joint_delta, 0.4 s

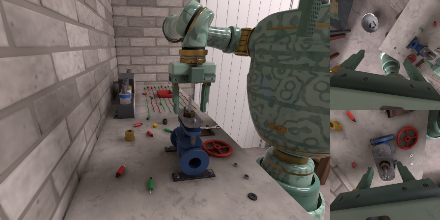R joints 110 22 -95 96 -116 106 -31, 496 -68 174, 0 0 -100, -94 34 0, 66. L joints 133 39 -99 86 162 -131 95, 513 231 356, 0 0 -100, 0 -100 0, 110. Torso joints 268. Base. Camera 771 288 334, -45 -82 -35, -88 48 0

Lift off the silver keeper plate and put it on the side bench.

R489500496501494490505500 B500500500
